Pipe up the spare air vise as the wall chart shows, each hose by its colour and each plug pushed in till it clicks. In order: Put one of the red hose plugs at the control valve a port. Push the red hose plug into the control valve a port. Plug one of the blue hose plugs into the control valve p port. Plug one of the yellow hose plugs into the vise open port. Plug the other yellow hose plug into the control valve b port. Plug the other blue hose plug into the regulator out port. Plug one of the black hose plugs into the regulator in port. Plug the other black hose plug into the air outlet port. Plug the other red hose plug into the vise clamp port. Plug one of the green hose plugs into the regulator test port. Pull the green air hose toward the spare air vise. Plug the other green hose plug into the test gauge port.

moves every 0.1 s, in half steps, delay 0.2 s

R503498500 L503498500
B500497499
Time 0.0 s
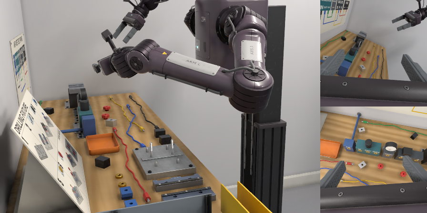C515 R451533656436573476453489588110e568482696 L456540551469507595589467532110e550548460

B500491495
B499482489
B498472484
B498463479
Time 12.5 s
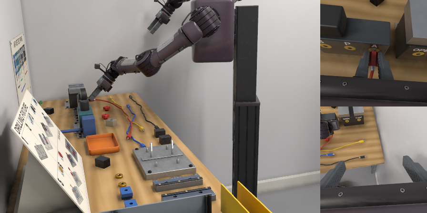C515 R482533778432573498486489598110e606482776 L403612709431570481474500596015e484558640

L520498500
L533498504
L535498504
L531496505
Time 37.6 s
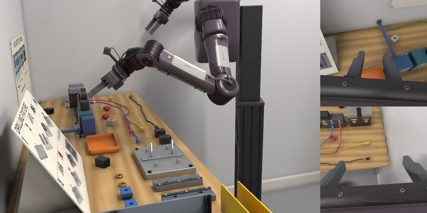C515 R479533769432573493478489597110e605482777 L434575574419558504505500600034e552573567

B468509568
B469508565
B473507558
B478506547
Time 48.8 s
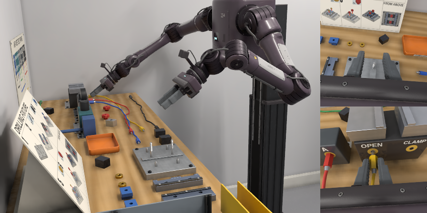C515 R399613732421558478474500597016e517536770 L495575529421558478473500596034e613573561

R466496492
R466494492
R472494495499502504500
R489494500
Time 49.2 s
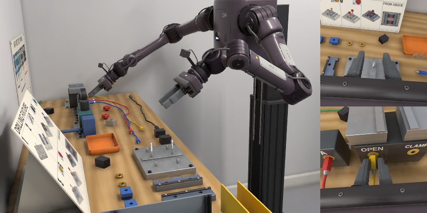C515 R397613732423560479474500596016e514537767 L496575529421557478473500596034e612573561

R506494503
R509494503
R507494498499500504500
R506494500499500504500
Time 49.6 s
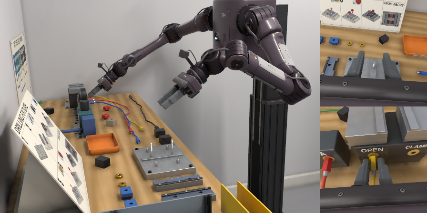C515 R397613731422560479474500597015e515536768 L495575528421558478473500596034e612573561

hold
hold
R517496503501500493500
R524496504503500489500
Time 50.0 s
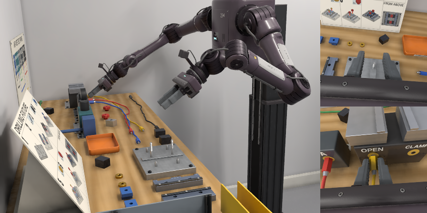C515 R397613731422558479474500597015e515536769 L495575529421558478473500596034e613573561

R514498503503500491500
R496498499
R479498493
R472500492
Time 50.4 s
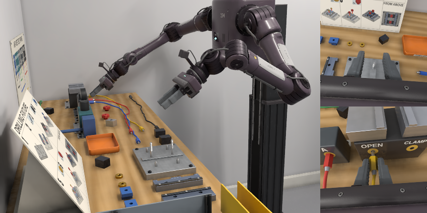C515 R400613732425563480474500597015e516535770 L496575529421558478473500596034e613573561

R467498493
R466494492500500500500
R467494493500502500500
R474494495500502503500
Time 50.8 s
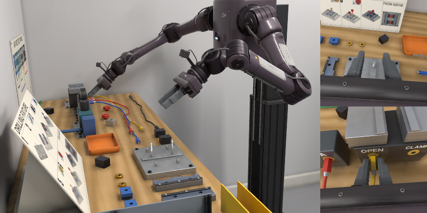C515 R397613731426564480474500597015e513536766 L496575529421557478473500596034e612573561

hold
hold
R494496500
R510498504497500509500
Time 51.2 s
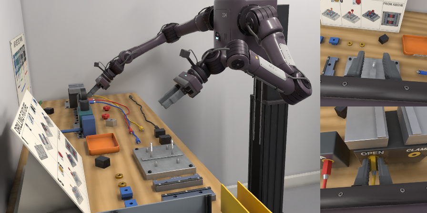C515 R396613731428566481474500597015e511536765 L496575529421557478473500596034e612573561

R511498503
R511496500
hold
hold
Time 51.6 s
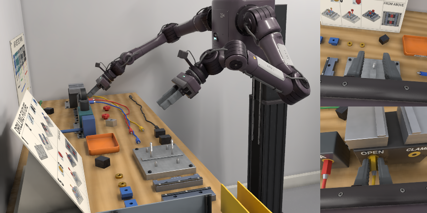C515 R396613731426564480474500597015e513536767 L495575528422558478473500596034e612573561

R508496500500500500513
hold
hold
hold
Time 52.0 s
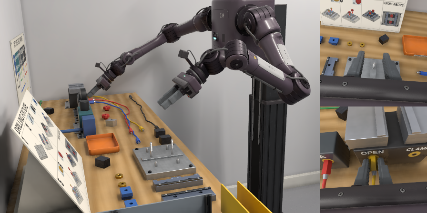C515 R396613731425564480474500597015e514536767 L495575529421558478473500596034e613573561

R511496503
hold
R501498499
R506484500
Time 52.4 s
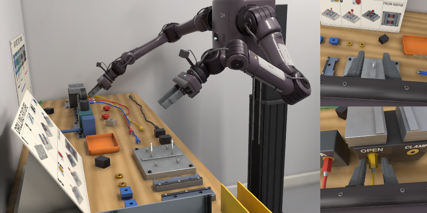C515 R398612732425564480475500597028e514535768 L496575529421558478473500596034e613573561

R516464498500500503506
R536454480500496503500
R554456453500492500500
R560466430500482500500
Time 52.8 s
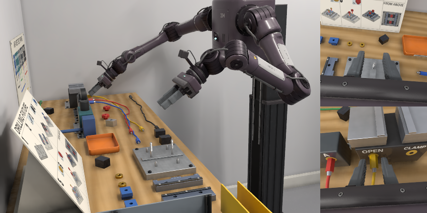C515 R399609731425563480474500597028e516534770 L495575529421558478473500596034e613573561

R558476414500470500500
R557486410500464500500
R554490413499464501500
R553494417497464500500
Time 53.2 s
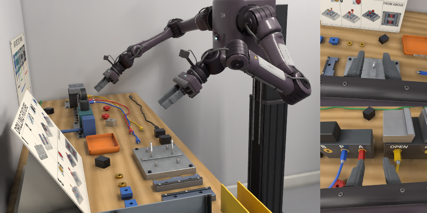C515 R411602717428563470462499592034e521530775 L496575529421558478473500596034e613573561

R551494421497464500500
R548494424499462501500e484498490
R546496424500462500500
R544496426499464501500
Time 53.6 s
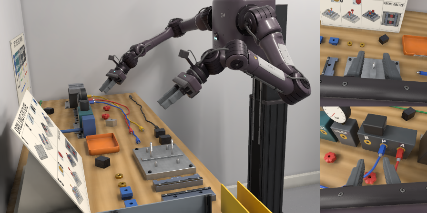C515 R422600699439562451438500579034e522529775 L495575529421558478473500596034e613573561

R546498427499464501500
R546500430500464500500
R546498430499464499500
R547500431499464499500
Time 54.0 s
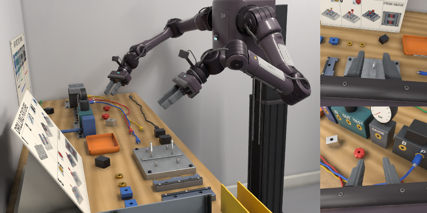C515 R432600683454562436419500558034e518530773 L495575529421558478473500596034e613573561

R546500430499464501500
R544500429499464501500
R546502430497464500500
R549504430499464499500
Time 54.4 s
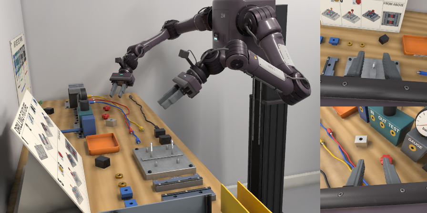C515 R442600667473561426406500534034e513532768 L495575529421558478473500596034e613573561

R549504430500464500500
R548506427499464501500
R550508423499464501500
R551510421500464500500
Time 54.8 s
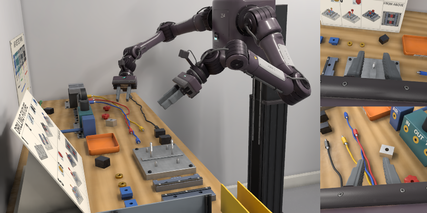C515 R452601652495560421400500507034e506534759 L495575529421558478473500596034e613573561

R553512417499466499500e459504421
R551516419499470499500
R547522426500476500500
R536526443500486500500
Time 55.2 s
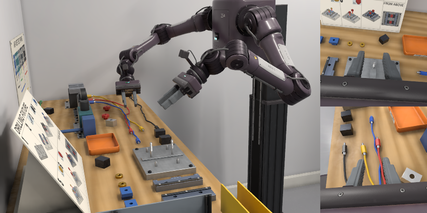C515 R463604634516560421402500480034e497535745 L495575528421558478473500596034e613573561

R525528463
R514518483
hold
hold
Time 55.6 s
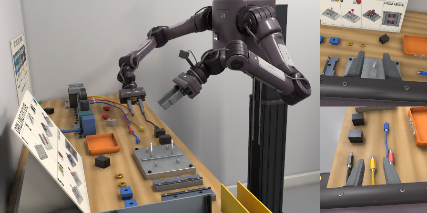C515 R470610620526559424405501468034e494538732 L495575528421558478473500596034e613573561

hold
hold
hold
R500498503
hold
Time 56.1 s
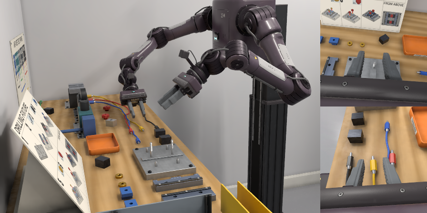C515 R471611620526559424405501469034e494539732 L495575528421558478473500596034e613573561

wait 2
R508526494499498501500
R514554486
R514560486
R510546487
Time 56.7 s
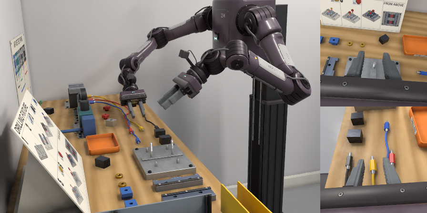C515 R471613619526559424405500468034e494540731 L495575528421558478473500596034e613573561

R506524494
R503508500
hold
R503498503500500500466
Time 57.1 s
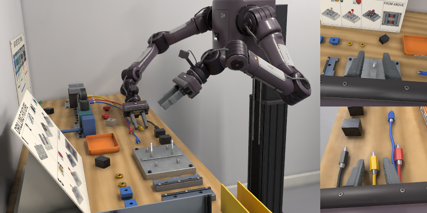C515 R473623616526559424405500468034e495545726 L495575528421558478473500596034e613573561

hold
R500498503
hold
hold
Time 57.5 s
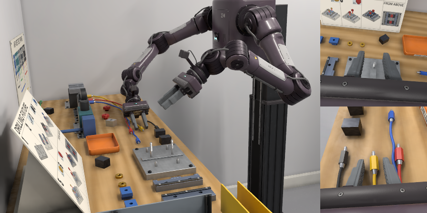C515 R473623616526559424405500468034e495545725 L495575528421558478473500596034e613573561

hold
hold
hold
R502464507
R502432516
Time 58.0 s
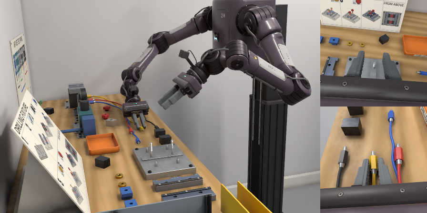C515 R473623616526559424405500468015e495545725 L495575528421558478473500596034e613573561

R502414535
R504418559
R501436582
R501458599
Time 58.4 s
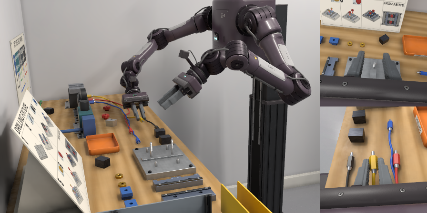C515 R473611619526559424405500468015e494540733 L495575528421558478473500596034e613573561

R500480609
R497494609500502500500
R489500595500512500500
R483500578500526500500
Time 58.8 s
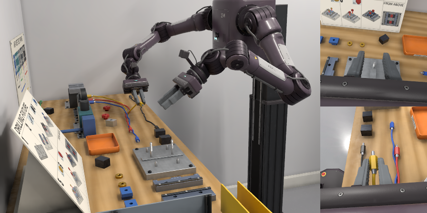C515 R473601640525559424405500468015e499532751 L495575528421558478473500596034e613573561

R477500564500534500500
R471498556500538500500
R467496549500538500500
R464498546500538500500
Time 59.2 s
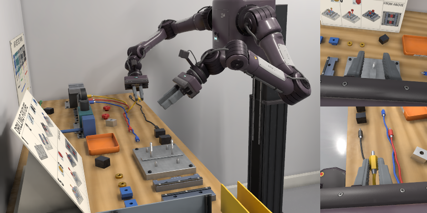C515 R469601657512559420401500485015e510530765 L495575529421558478473500596034e613573561

R461496540500538500500
R460496539499538501500
R458496535499538501500
R458494532500538500500
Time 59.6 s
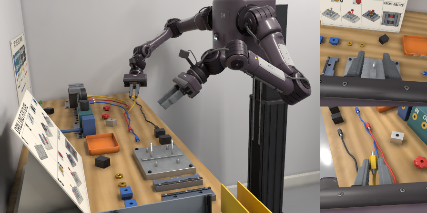C515 R461601667489559420401500514015e518529773 L495575529421558478473500596034e613573561

R455494529500538500500
R454494528500538500500
R454496528500538500500
R452496526501538501500
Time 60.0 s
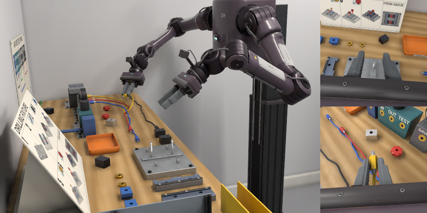C515 R451600674467559426409500541015e522528776 L495575529421558478473500596034e613573561

R454498525501538501500
R454500525500538500500
R452504526500538500500
R451506525501538501500e479512482
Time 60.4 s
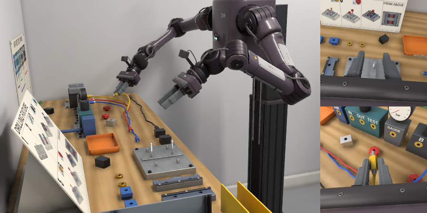C515 R440599679447559439425500566015e522529776 L495575529421558478473500596034e613573561

R451512522501538501500e473514476
R451516522500538500500e471518472
R451526519500538500500
R454536516500538500500
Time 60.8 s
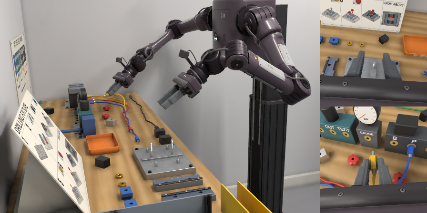C515 R429601685432559457447500585015e518532773 L495575529421558478473500596034e613573561

R461542509500528500500
R469540503501518501500
R484526502
hold
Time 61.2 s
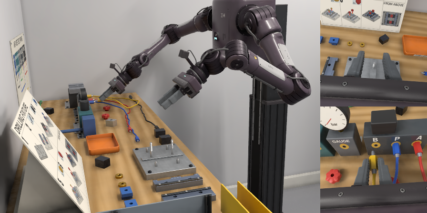C515 R418609688423560476470501595015e512538765 L495575529421558478473500596034e613573561

R503496500499500501500
hold
R501498501
R500500500
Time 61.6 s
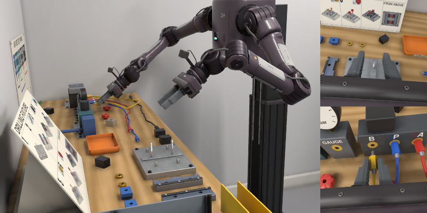C515 R416612688422559479474500597015e511540762 L495575529421558478473500596034e613573561

R490502499501500499500
R482502496
R477498495
R477498495
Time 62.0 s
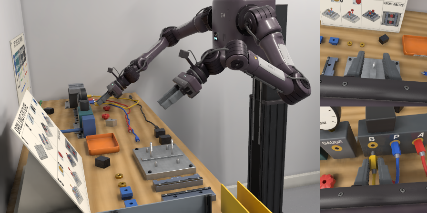C515 R415613688422559479474500597015e510540762 L495575529421558478473500596034e613573561

R474496495500502500500
R473496493
R467496493
R463492492497500500500
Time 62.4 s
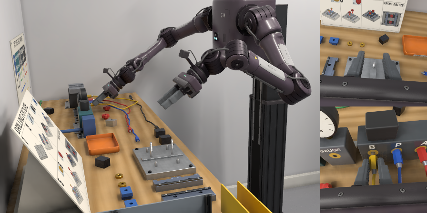C515 R410613686423560480474500597015e508541758 L496575529421558478473500596034e613573561

R465492493497500500500
R470492496499502501500
R496494501499502504500
R511496505497500509500
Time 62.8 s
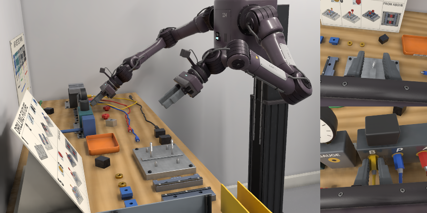C515 R408613686425563480474500597016e506542755 L496575529421557478473500596034e612573561

R516498504
hold
hold
hold
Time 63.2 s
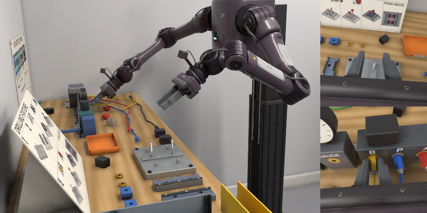C515 R408613686423561480474500597015e507541757 L495575528422558478473500596034e613573561

R513496501500500500513
hold
hold
hold
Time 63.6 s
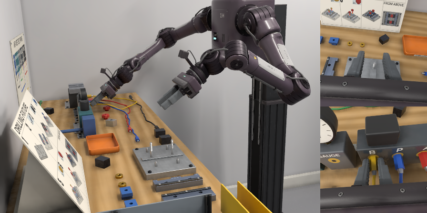C515 R408613686423560480475500597015e507541757 L495575528421558478473500596034e613573562

hold
hold
R501498504
R503486503
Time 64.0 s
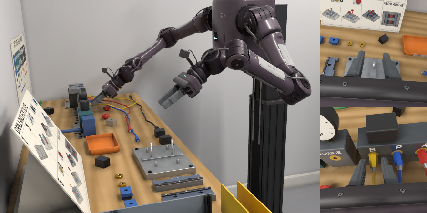C515 R410612686423560480474500597028e508541758 L496575529421558478473500596034e613573562

R514466500500500500506
R536454477500494500500
R554452450500488500500
R560464427500478500500
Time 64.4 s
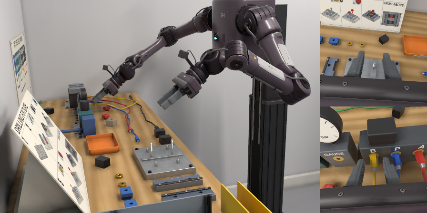C515 R412608686423561479474500597034e509540760 L495575528421558478473500596034e613573561

R557478416499468501500e491492494
R551488413499462501500
R547490417500462500500
R548494422500462500500
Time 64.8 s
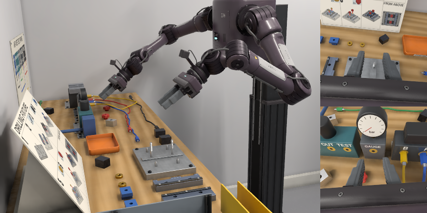C515 R425601669428560465456500590034e509537761 L496575528421558478473500596034e613573561

R547494423499462501500
R546494427499462501500
R543496427497460500500
R543500430499462499500
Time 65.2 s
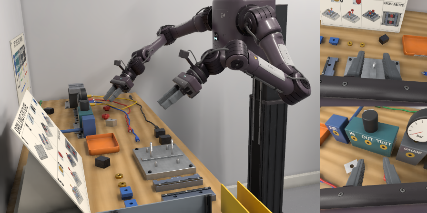C515 R435600652441560446432500573034e506538758 L495575528421558478473500596034e613573561

R543500430500462500500
R543500430499462501500
R541502432499462501500
R543502430500462500500
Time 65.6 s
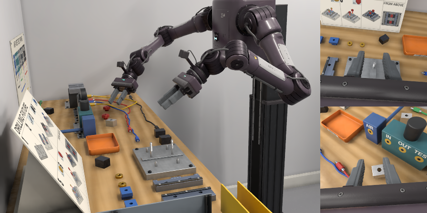C515 R444600636459559431414500551034e502539752 L495575528421558478473500596034e613573561

R543502430499462499500
R544504429499462499500
R546506427499462501500
R548510424499464501500e475496425
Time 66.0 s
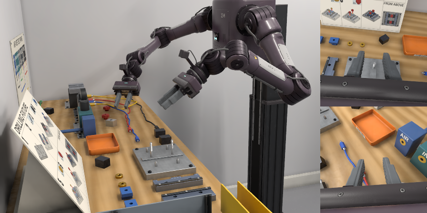C515 R453601620481559421403501524034e498540742 L495575528421558478473500596034e613573561

R548512422500464500500e479496415
R547516420500464500500e486500408
R547522423499468499500
R536530440500482500500
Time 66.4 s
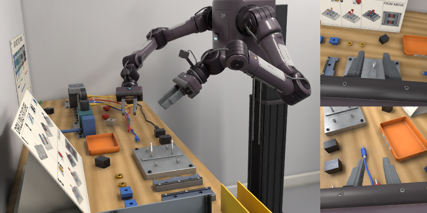C515 R463604602504558419400500496034e493540727 L495575528421558478473500596034e613573561

R523530459499494501500
R512518481
hold
hold
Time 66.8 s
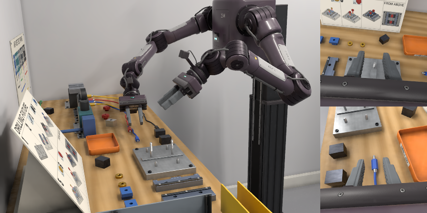C515 R470610590514558420401500483034e493542711 L495575528421558478473500596034e613573561

hold
R501528490
R504556479
R507558479500498500500
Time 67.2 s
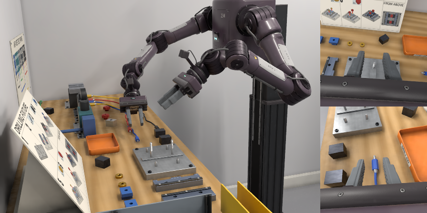C515 R470611590513558419401500484034e493542710 L495575528421558478473500596034e613573561

R504544484
R504526493
hold
hold
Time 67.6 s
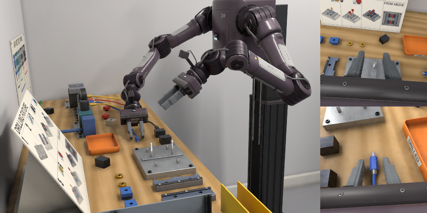C515 R471623585514558420402500483034e496548701 L495575528421558478473500596034e613573561

R500498503500500500466
hold
hold
hold
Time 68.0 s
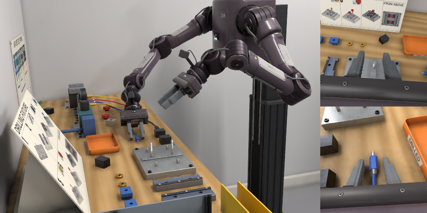C515 R470623585514558420402500483034e497548700 L495575528421558478473500596034e613573561

hold
hold
hold
hold
